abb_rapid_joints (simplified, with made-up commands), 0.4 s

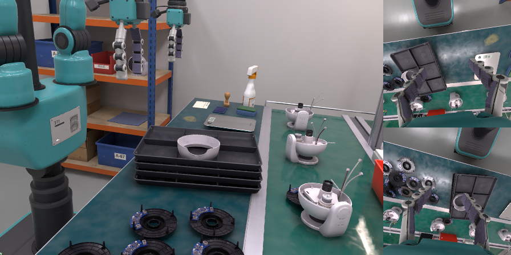R joints 12 8 108 0 89 -14, 485 -274 337, 2 0 -100, -2 100 0, 81. L joints -7 7 112 0 90 12, 477 120 317, 0 -1 -100, -8 100 -1, 105. Torso joints 147. Camera 805 -972 477, -21 91 -34, 97 25 5
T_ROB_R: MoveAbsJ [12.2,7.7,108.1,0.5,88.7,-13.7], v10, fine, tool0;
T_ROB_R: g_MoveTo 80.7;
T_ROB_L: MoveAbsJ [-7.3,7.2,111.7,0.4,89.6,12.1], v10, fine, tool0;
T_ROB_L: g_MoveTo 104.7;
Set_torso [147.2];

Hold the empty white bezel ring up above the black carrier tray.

T_ROB_R: MoveAbsJ [12.9,17.0,113.5,3.6,82.4,-20.7], v200, fine, tool0;
T_ROB_R: g_MoveTo 46.4;
T_ROB_L: MoveAbsJ [-15.5,17.8,118.6,2.1,87.5,39.7], v300, fine, tool0;
T_ROB_L: g_MoveTo 46.7;
